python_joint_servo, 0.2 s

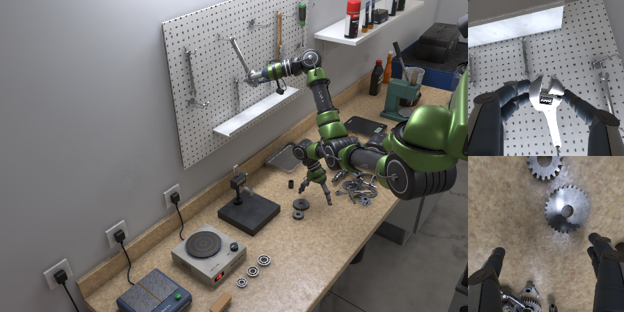R joints 0 39 37 0 -116 0, 601 -222 44, 0 0 -100, 100 0 0, 126, tips 0 -75 146, 12 74 147, -12 74 147. L joints -34 59 75 -68 -86 -76, 805 -58 620, 88 -3 -47, 15 96 22, 46, tips 0 32 145, 12 -31 146, -12 -31 146. Torso joints 816. Camera -128 1085 1254, 57 -61 -55, -76 -65 -5
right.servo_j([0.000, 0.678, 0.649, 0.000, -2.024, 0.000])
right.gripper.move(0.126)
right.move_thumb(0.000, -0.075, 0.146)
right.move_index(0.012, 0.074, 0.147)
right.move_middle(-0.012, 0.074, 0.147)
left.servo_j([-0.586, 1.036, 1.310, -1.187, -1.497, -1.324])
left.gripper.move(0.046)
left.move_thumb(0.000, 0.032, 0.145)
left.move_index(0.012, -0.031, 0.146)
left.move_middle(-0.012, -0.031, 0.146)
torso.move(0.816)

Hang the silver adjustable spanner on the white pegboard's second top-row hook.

right.servo_j([0.000, 0.677, 0.651, 0.000, -2.024, 0.000])
left.servo_j([-0.566, 0.978, 1.224, -1.292, -1.312, -1.058])
left.gripper.move(0.031)
left.move_thumb(0.000, 0.005, 0.136)
left.move_index(0.012, -0.010, 0.140)
left.move_middle(-0.012, -0.007, 0.139)
